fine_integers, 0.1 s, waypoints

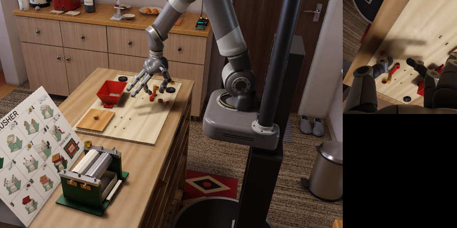R 439 -151 106, 0 1 -100, 80 61 0, 35, tips 0 -30 176, 30 124 158, 0 28 178, -30 125 157. Base. Camera 37 1229 877, 19 -82 -53, -97 -25 4
43939,-15090,10611,-13940,-28119,-110,3482,0,-3044,17580,3034,12358,15805,0,2768,17770,-3034,12454,15701,0,0,0

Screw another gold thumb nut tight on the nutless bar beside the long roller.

42865,-20531,6011,-9907,-29792,-100,3504,0,-3013,17576,3034,12601,15631,0,2698,17777,-3034,12405,15765,37,1,0
